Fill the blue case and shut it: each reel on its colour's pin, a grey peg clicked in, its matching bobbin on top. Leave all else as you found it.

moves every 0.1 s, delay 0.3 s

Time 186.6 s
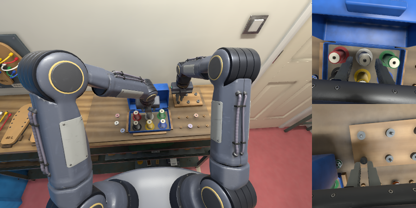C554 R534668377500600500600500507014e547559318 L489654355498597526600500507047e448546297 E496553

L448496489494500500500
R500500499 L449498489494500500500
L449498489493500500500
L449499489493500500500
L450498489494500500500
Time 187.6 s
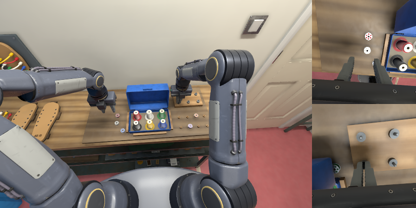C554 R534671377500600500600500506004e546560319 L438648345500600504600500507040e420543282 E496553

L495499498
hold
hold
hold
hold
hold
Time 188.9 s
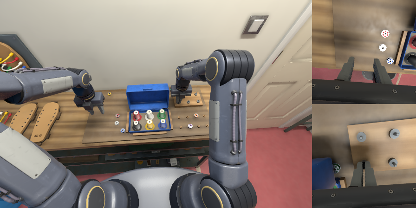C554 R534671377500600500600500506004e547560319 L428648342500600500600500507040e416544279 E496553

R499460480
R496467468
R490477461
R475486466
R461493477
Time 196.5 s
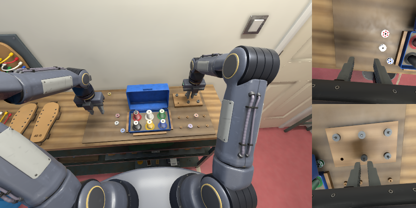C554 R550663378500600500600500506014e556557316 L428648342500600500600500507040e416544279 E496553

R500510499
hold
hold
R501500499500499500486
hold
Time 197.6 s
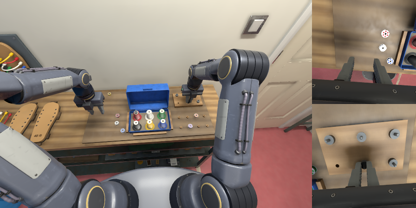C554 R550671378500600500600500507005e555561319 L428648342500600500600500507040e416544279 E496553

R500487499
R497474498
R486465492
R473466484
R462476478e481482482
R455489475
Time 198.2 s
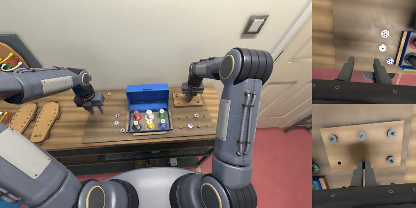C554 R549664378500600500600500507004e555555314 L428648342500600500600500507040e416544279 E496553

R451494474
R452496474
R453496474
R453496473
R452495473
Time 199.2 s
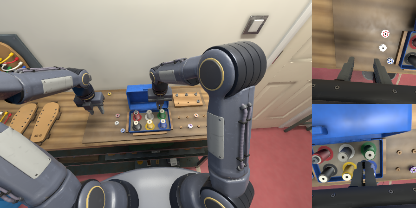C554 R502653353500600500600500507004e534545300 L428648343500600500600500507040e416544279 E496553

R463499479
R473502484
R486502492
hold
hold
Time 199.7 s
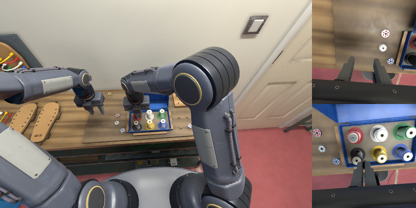C554 R477652340500600500600500507004e521546294 L428648343500600500600500507040e417544280 E496553

R502499499
hold
hold
hold
R502499499
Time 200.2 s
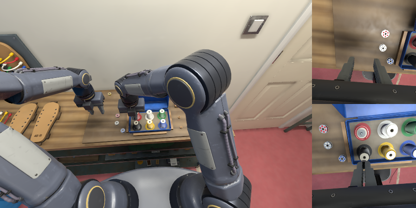C554 R474652338500600500600500507004e519547294 L428648343500600500600500507040e416544280 E496553

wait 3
R501510499
R501520500
R501522500
R501518499
R501516498
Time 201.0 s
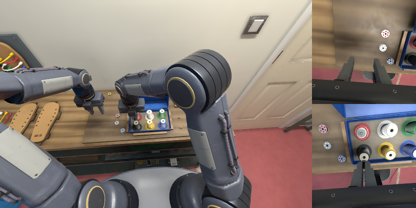C554 R474654338500600500600500507004e518547294 L428648343500600500600500507040e416544280 E496553

R501516499
R501512499
hold
R502513499
hold
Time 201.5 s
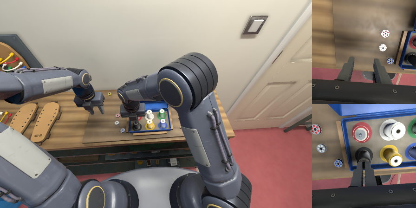C554 R474662338500600500600500507004e515550298 L428648343500600500600500507040e416544280 E496553

R502511499
R502506499
R502501499500500500510
R502500499
hold
hold
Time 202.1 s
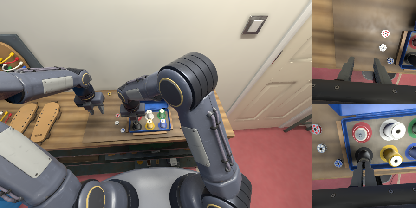C554 R474662338500600500600500507004e516550298 L428648343500600500600500507040e416544280 E496553

hold
R501500499
R501498499
R502488499
R507478501
R522477507
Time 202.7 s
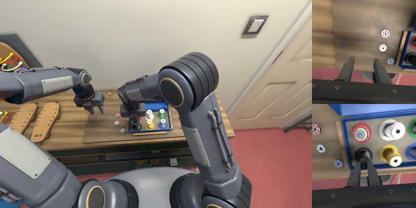C554 R474662338500600500600500507014e516550297 L428648343500600500600500507040e416544280 E496553

R538483513
R547491516
R549497517
R548499516
R548499516
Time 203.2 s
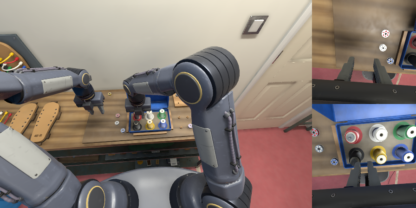C554 R483653341500600500600500507014e524545296 L428648343500600500600500507040e416544280 E496553

R549499517
R548500516
R548500517
R547500519
R541501527
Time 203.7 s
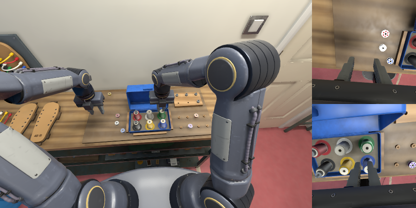C554 R509652351500600500600500507014e539543298 L428648343500600500600500507040e416544279 E496553

R532504535
R519506543
R508506547
R502508549
R500510547
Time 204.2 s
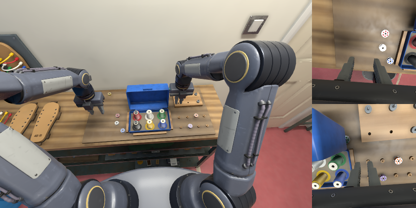C554 R532653365500600500600500507014e549547305 L428648343500600500600500507040e416544280 E496553

R500513536
R500514523
R499509510
hold
hold
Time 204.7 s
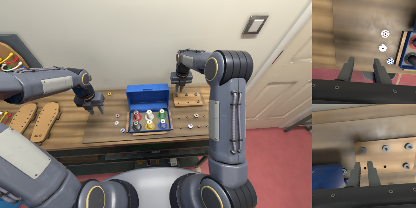C554 R534659389500600499600500507014e546563321 L428648342500600500600500507040e416544279 E496553

hold
hold
hold
hold
R500499500
hold
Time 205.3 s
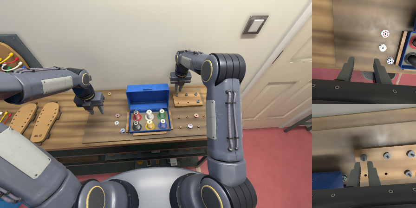C554 R534661392500600500600500507014e546566323 L428648342500600500600500507040e416544279 E496553

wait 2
R500511498
R500523498
R500525499
R500519499
R501509499
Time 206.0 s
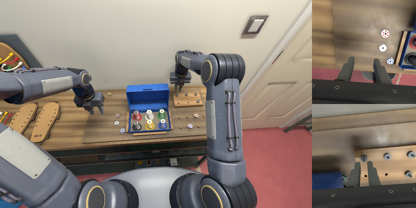C554 R534663392500600500600500507014e546566324 L428648342500600500600500507040e416544279 E496553

hold
R501500499500500500486
hold
hold
hold
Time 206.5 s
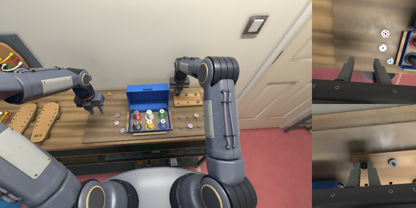C554 R534671392500600500600500507014e545570327 L428648342500600500600500507040e416544279 E496553

hold
hold
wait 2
R500488498
R500476495
R501468482e499474481
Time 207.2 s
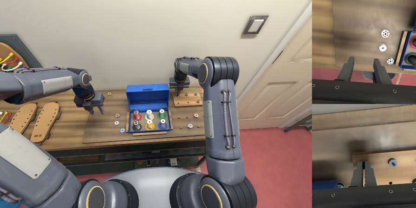C554 R534671392500600500600500507004e545570327 L428648342500600500600500507040e416544279 E496553

R501468466e501465472
R501473455e506463467
R500481451
R494484451
R485486454
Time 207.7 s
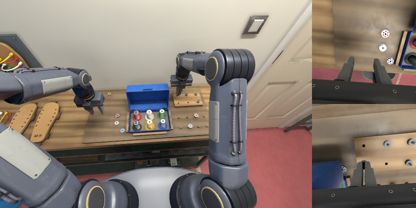C554 R534657379500600500600500507004e547555314 L428648342500600500600500507040e416544279 E496553

R470490464
R457495478
R451498488
R449499492
R448499493
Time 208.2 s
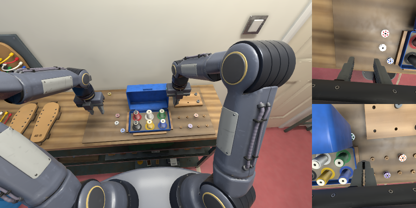C554 R524651360500600500600500507004e546545302 L428648343500600500600500507040e416544280 E496553

R449500493
R458503494
R470505496
R486503498
hold
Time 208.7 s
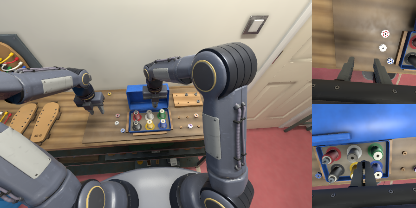C554 R494651355500600500600500507004e530547302 L428648343500600500600500507040e416544279 E496553

R501499499
hold
R501501499
R501509499
R502518499
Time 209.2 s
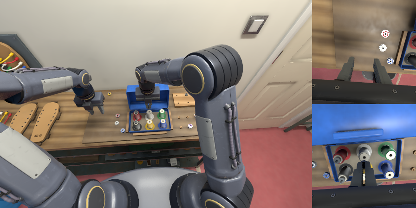C554 R490652355500600500600500507004e527548302 L428648343500600500600500507040e416544279 E496553

R501521499
R501518500
R501516499
R501517499
R501516499
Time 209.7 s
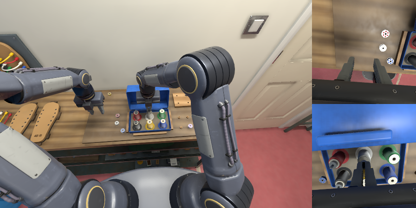C554 R491660355500600500600500507004e525551304 L428648343500600500600500507040e416544279 E496553

hold
hold
hold
R501506499
R501501499500500500510
R501499499
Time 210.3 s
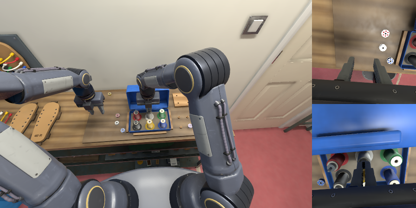C554 R490662356500600500600500507004e524552307 L428648343500600500600500507040e416544281 E496553

hold
hold
R501497499
R501486499
R505476500
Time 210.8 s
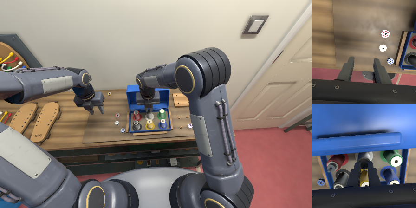C554 R491662355500600500600500507014e525552306 L428648343500600500600500507040e416544279 E496553

R524479501
R544489504
R555499505
R556504505
R556506505
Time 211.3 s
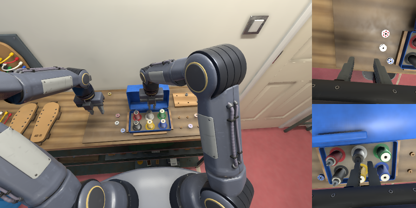C554 R500654356500600500600500507014e533547303 L428648343500600500600500507040e416544279 E496553

R554505507
R550505514
R546506524
R536506536
R528506545
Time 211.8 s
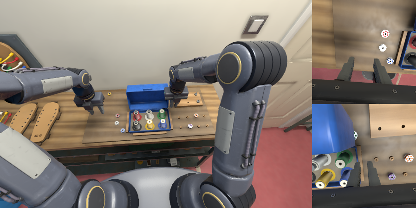C554 R527656360500600500600500507014e545546303 L428648343500600500600500507040e416544279 E496553

R523506549
R521506548
R518505540
R514503529
R508501515
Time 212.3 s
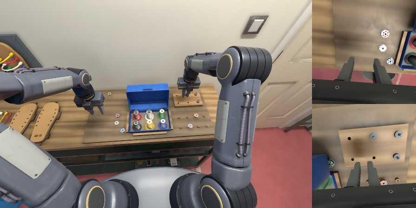C554 R544660382500600499600500507014e552556316 L428648342500600500600500507040e416544279 E496553

hold
hold
R500498499
R500501500
R500511500
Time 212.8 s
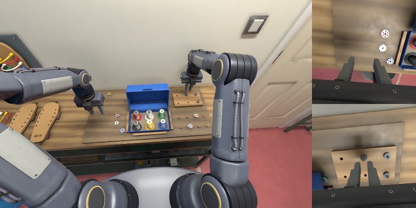C554 R549661393500600500600500507014e554566324 L428648342500600500600500507040e416544279 E496553

R500522499
R500523499
R500519499
R500509499
hold
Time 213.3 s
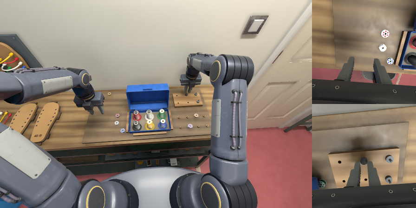C554 R549669393500600500600500507014e553569326 L428648342500600500600500507040e416544279 E496553

R500500499
R500500499500501500486
hold
R500500499500500500500
hold
hold
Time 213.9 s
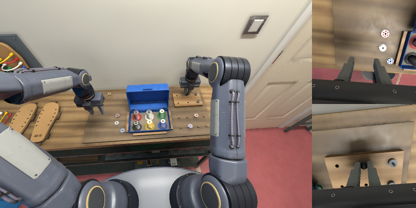C554 R549671393500600500600500507014e553571327 L428648342500600500600500507040e416544279 E496553

hold
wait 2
R500489499
R499478496
R492476480
R485482463
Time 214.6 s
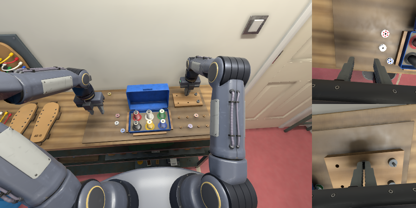C554 R549671393500600500600500507004e553571327 L428648342500600500600500507040e416544279 E496553

R480487454
R479490452
R479491452
R477491454e490477473
R471491459
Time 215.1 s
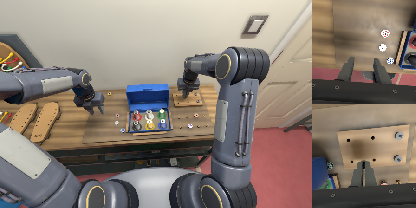C554 R542661378500600500600500507004e552557317 L428648342500600500600500507040e416544279 E496553

R465491466
R459492471
R456492475
R455492477
R455491477
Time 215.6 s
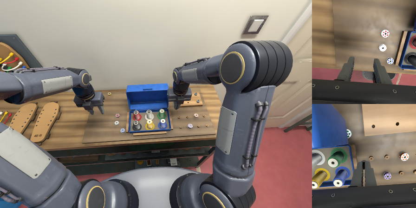C554 R526657356500600500600500507004e546545302 L428648343500600500600500507040e416544279 E496553

R455491477
R456492477
R465497482
R475500487
R487501493
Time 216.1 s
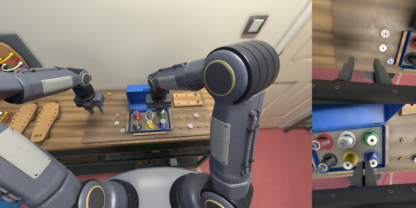C554 R499652342500600500600500507004e533542294 L428648343500600500600500507040e416544280 E496553

hold
hold
hold
hold
hold
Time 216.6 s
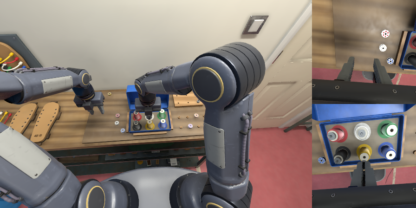C554 R491652339500600500600500506004e530542293 L428648343500600500600500507040e416544280 E496553

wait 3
R501510499
R501520499
R501521499
R501517500
R501516499
R501516499
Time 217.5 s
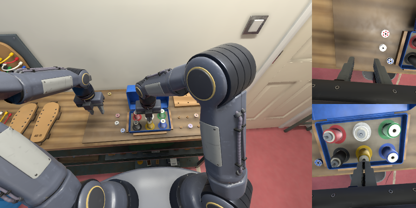C554 R492659339500600500600500507004e527545296 L428648343500600500600500507040e416544279 E496553

R501513499
hold
hold
hold
R502506499
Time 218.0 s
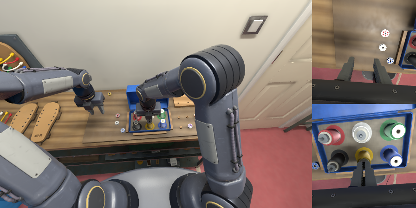C554 R491662340500600500600500507004e525546299 L428648343500600500600500507040e416544281 E496553

R502501499500500500510
R502500499
hold
R501500499
R501498499
R503489499
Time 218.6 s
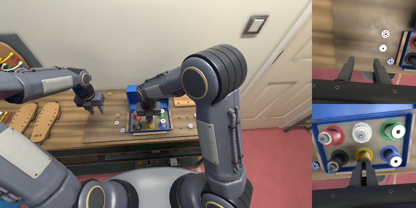C554 R492662339500600500600500507014e526546298 L428648343500600500600500507040e416544280 E496553

R507481502
R522486510
R537496519
R544501523
R544502523
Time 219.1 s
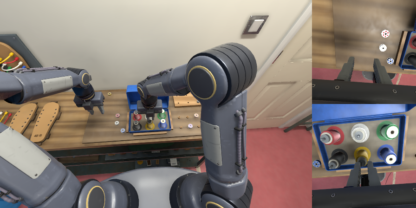C554 R496656341500600500600500507014e531544296 L428648343500600500600500507040e416544280 E496553

R545502523
R546503523
R544503523
R544503523
R544503523
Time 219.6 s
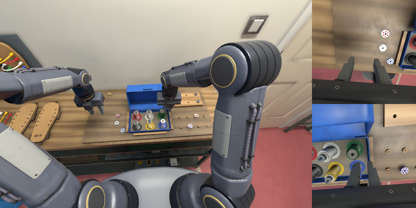C554 R518658353500600500600500507014e541545301 L428648343500600500600500507040e416544279 E496553

R544503523
R544503523
R544502523
R544503523
R542503522
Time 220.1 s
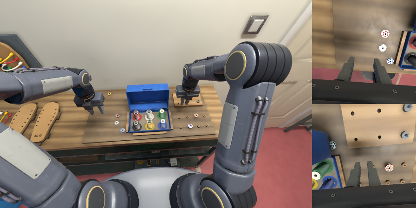C554 R544660368500600500600500507014e554550309 L428648343500600500600500507040e416544279 E496553

R536502518
R525501512
R513500506
hold
hold
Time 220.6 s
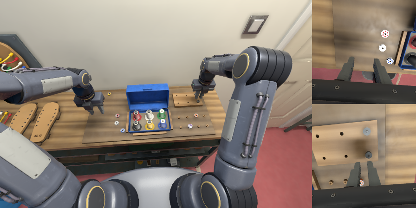C554 R564661378500600500600500507014e562556314 L428648342500600500600500507040e416544279 E496553

R500499499
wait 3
R499499499
hold
hold
R500500499
